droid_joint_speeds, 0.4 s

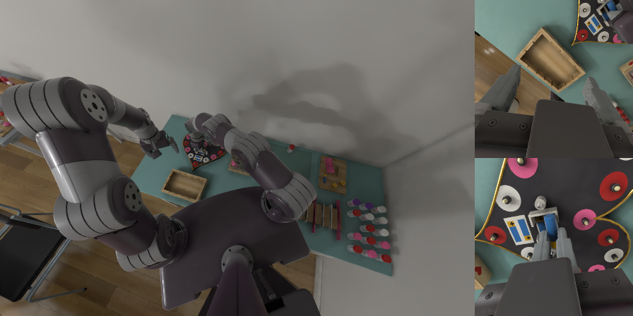R joints -26 76 18 41 0 44 -29, 531 42 47, 0 1 -100, 82 -57 0, 13. L joints 0 22 19 106 0 32 0, 426 190 259, 0 0 -100, 0 -100 0, 94. Torso joints 807. Base. Head -17 63. Camera 3 -18 883, 43 -13 -89, -30 -95 0

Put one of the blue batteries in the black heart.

[0.00, 0.00, 0.00, 0.00, 0.00, 0.00, 0.00, 1.00, 0.00, 0.00, 0.00, 0.00, 0.00, 0.00, 0.00, 0.00, 0.000, 0.000, 0.000, 0.000, 0.00, 0.00]
